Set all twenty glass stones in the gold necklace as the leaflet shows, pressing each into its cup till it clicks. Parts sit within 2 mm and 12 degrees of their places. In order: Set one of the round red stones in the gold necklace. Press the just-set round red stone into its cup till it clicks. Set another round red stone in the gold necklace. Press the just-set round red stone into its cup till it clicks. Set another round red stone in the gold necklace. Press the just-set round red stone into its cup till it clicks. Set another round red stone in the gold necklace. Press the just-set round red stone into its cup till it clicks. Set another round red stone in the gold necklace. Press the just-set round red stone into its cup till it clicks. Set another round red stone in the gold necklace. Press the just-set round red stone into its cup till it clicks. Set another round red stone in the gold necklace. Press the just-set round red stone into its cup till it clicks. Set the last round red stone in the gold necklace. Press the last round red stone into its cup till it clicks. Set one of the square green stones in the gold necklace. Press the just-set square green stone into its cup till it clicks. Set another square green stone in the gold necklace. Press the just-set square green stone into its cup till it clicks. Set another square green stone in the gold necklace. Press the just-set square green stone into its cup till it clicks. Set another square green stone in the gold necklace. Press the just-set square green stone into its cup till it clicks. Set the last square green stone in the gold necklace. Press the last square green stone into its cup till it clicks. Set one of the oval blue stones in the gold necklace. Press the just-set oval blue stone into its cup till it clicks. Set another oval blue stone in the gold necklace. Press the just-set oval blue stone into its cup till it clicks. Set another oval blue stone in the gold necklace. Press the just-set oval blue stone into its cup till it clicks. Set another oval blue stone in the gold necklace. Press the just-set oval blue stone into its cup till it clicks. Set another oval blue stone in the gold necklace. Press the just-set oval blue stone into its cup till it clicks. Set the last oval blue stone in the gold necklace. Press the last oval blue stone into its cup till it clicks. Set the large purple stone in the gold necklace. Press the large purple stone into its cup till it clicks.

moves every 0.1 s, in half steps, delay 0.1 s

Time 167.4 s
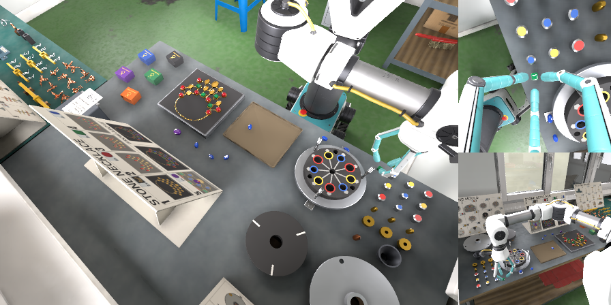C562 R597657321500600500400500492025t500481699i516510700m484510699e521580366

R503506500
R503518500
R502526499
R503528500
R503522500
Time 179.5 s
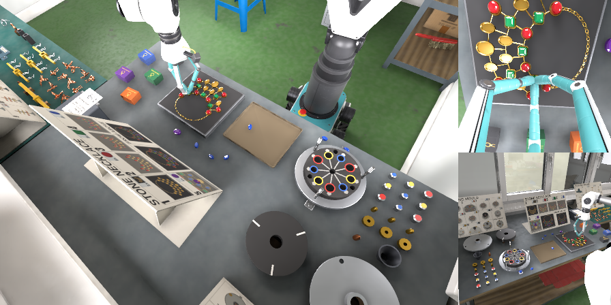C562 R452654396500600499410500457000t500494700i505503700m494503700e454584486

hold
hold
R504494492503506500500
R508484477503514500500t500499499i497499498m503499498
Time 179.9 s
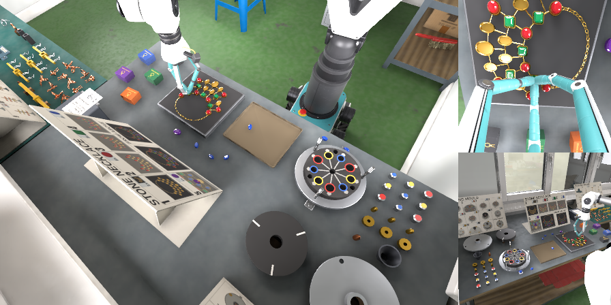C562 R452654396500600499410500457000t500494699i505502699m494503699e454584486

R512476449501520502500t500487501i510506500m490506500
R519472421500526500500t500479501i519511500m482511500e482490419
R522476399500528500500t500482501i519511501m482511501e481488397
R523482383500530500500
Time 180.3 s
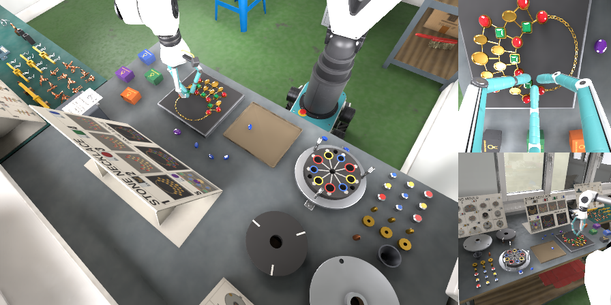C562 R453652390500600500406500466022t500481700i514508699m485508699e452584479

R523488376498532501500
R523494373498532501500t500499500i501501500
R525502372498532501500
R524508375498532501500
